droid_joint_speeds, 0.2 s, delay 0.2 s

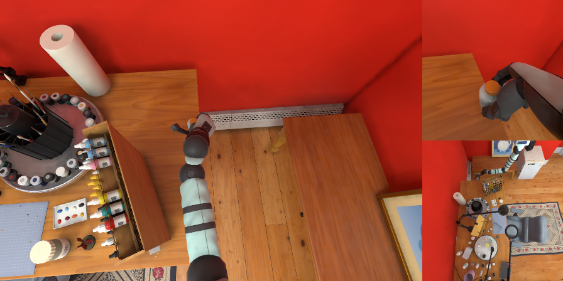R joints -6 15 83 17 -52 38, 612 33 72, 30 35 -88, 76 -65 0, 45, tips 15 16 124, 23 76 125, 5 76 125, -12 42 56, -28 39 51. Torso joints 323. Base. Camera 256 -4 813, 36 -3 -93, -8 -100 0

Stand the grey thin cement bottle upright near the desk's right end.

[-0.10, 0.38, -0.70, -0.16, 0.34, 0.13, 0.68, 0.000, 0.000, 0.000, 0.000, 0.000, 0.000, 0.000, 0.000, 0.000, 0.000, 0.000, 0.000, 0.000, 0.000, 0.000, 0.000, 0.000, 0.000, 0.00]
